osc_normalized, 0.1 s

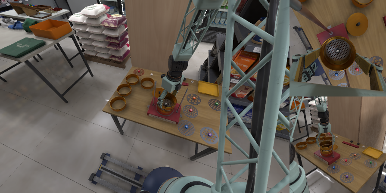R 581 237 170, 0 0 -100, 87 -50 0, 147. Base. Camera 51 235 854, 58 21 -79, 34 -94 0

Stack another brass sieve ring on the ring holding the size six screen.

[0.000, 0.000, 0.000, 0.000, 0.000, 0.000, -0.63, 0.000, 0.000, 0.000]
